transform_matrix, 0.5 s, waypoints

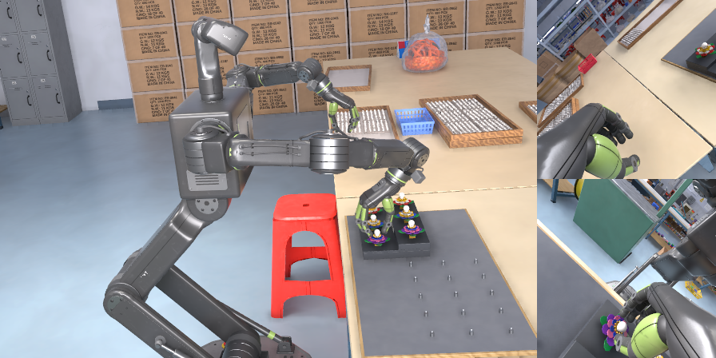R 452 -129 73, 0 0 -100, -97 -23 0, 24, tips 14 27 124, 22 66 125, 4 67 125, -13 67 122, -27 69 110. L 356 383 202, -1 0 -100, -100 5 1, 25, tips 15 -27 125, 21 -66 125, 4 -67 125, -13 -67 122, -28 -69 109. Base. Camera 447 -1673 815, -16 92 -35, 99 14 -9
right matrix: 0.232 -0.973 0.001 0.452 -0.973 -0.232 -0.004 -0.129 0.004 0.000 -1.000 0.073; gripper: 0.024; thumb: 0.014 0.027 0.124; index: 0.022 0.066 0.125; middle: 0.004 0.067 0.125; ring: -0.013 0.067 0.122; little: -0.027 0.069 0.110
left matrix: -0.050 -0.999 -0.006 0.356 -0.999 0.050 0.004 0.383 -0.003 0.007 -1.000 0.202; gripper: 0.025; thumb: 0.015 -0.027 0.125; index: 0.021 -0.066 0.125; middle: 0.004 -0.067 0.125; ring: -0.013 -0.067 0.122; little: -0.028 -0.069 0.109
base: 0.000 0.000 0.000

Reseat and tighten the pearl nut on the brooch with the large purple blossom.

right matrix: 0.227 -0.974 0.002 0.454 -0.974 -0.227 -0.004 -0.129 0.004 -0.001 -1.000 0.073; gripper: 0.009; thumb: 0.015 0.037 0.123; index: 0.021 0.058 0.125; middle: 0.004 0.061 0.125; ring: -0.013 0.059 0.122; little: -0.027 0.060 0.110
left matrix: -0.050 -0.999 -0.006 0.356 -0.999 0.050 0.003 0.384 -0.003 0.006 -1.000 0.201; gripper: 0.024; index: 0.022 -0.067 0.125
